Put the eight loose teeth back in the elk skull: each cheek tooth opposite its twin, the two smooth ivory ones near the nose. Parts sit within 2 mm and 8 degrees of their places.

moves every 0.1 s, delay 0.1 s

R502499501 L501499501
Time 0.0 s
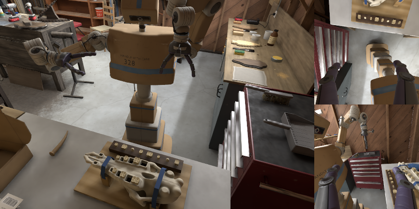C539 R418601450599507489488520403126t500426646i500574647e345628505 L523603436500600500401500514126t500575646i500426647e557538482

R502497501 L501497501
R501492502e501493498 L502493502e499495498
R501486502e501487498 L502487502e501488497
R502480502e501481498 L502481501e500482497
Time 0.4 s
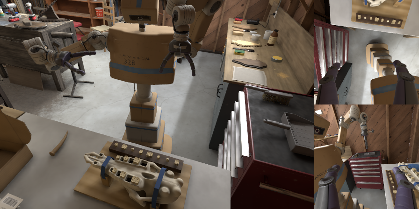C539 R418599450599507489488520403126t500426646i500574647e345627504 L523601436500600500401500514126t500575646i500426647e556537483

R502476501e501478497 L501477501e496479499
R501472501e501475496 L501472501e493477501
R501473501e501476496 L501473501e494478500
R502476502e501477498 L501476501e497479499
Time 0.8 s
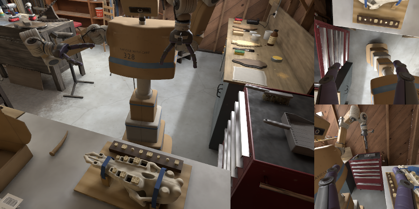C539 R418589450599507489488520403126t500426646i500574647e346618504 L523591436500600500401500514126t500575646i500426647e555528483

R502476502e501477498 L502477502e498479499
R502476501e501477498 L502477502e498479498
R502477501e501478498 L502478501e498480498
R502478502e501478499 L501479501e498480498
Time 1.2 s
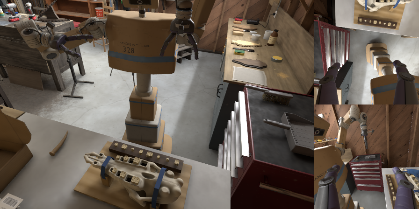C539 R418579450599507489488520403126t500426646i500574647e346608503 L523581436500600500401500514126t500575646i500426647e555519483

R501478502e500478499 L501479501e499480498
R501479502e501478499 L501479502e500480497
R502477501e501478498 L502478502e499480498
R502477501e501478498 L502478501e498480498
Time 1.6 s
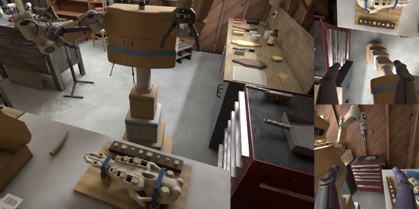C539 R418570450599507489488520403126t500426646i500574647e346599503 L523572436500600500401500514126t500575646i500426647e555510483

R502478502e501479498 L502479501e498480497
R502479502e501479499 L502480501e499481497
R502482501e501481500 L502482501e502482496
R502487501e501485500 L501487501e503486494
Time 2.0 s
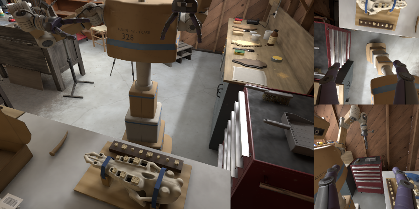C539 R418562450599507489488520403126t500426646i500574647e347590503 L523563436500600500401500514126t500575646i500426647e555501482

R502492502 L501493502e502493495
R502497502
hold
hold
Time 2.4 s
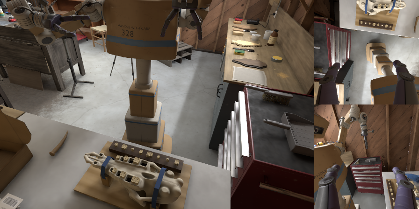C539 R418560450599507489488520403126t500426646i500574647e347587503 L523561436500600500401500514126t500575646i500426647e557497481

hold
L502499501
B502503500
B508508500
B514514500
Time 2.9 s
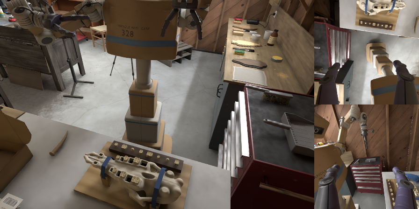C539 R418559450599507489488520403126t500426646i500574647e347587503 L523561436500600500401500514126t500575646i500426647e557497481

B520521500
B526527500
B532532500
B536537500
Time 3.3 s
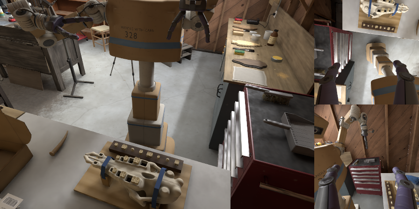C539 R426559440599507489488520403126t500426646i500574647e355587493 L530561426500600500401500514126t500575646i500426647e564497471

B538540500
B540542500
B543544500
B543544500
